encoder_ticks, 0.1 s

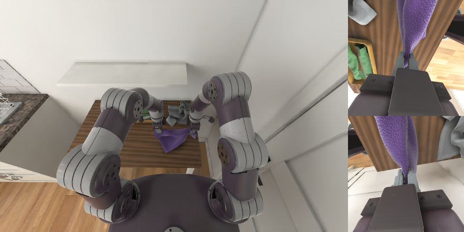R joints -11 34 11 109 -1 25 -78, 437 -116 166, 2 0 -100, 100 0 2, 14. L joints -15 14 52 78 -1 37 -75, 437 92 167, 0 1 -100, -100 1 0, 15. Torso joints 816. Base. Head 0 52. Camera 22 0 845, 61 0 -79, 0 -100 0
1919,2433,2174,3286,2039,2335,1159,14,1880,2203,2635,2935,2042,2468,1191,15,816,0,0,2048,2049,2640

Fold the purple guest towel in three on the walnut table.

1915,2313,2129,3323,2041,2465,1160,13,1875,2093,2577,2989,2043,2585,1195,13,816,0,0,2048,2049,2640
